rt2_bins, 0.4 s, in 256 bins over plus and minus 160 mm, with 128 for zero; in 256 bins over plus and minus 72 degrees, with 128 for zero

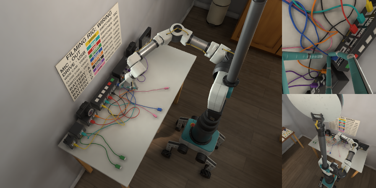R 687 125 43, 46 5 -89, 89 4 46, 14, tips 0 -29 167, 8 -1 198, -3 1 198. Base. Camera 146 858 1367, 25 -47 -85, -88 -47 0

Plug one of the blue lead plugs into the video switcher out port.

0 128 128 128 128 128 128 212 128 128 128 136 134 132 117 133 131 128 128 128
